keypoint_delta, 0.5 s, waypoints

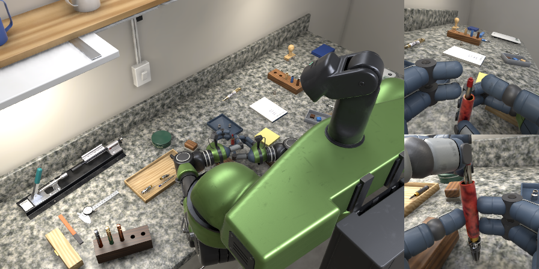R 104 1145 1128, -88 5 48, 48 0 88, 9, tips 0 -13 129, 12 12 130, -12 13 130. L 112 1091 1129, 54 1 84, 83 -13 -54, 17, tips 0 18 130, 12 -17 131, -12 -16 131. Base. Camera 1206, 0 70 72, 100 1 0

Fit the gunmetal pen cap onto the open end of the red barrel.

R500500500504500508496500492t500505497i500497498m500497499 L447473482492538504482546502t500502500i500498500m500498500 B500500500
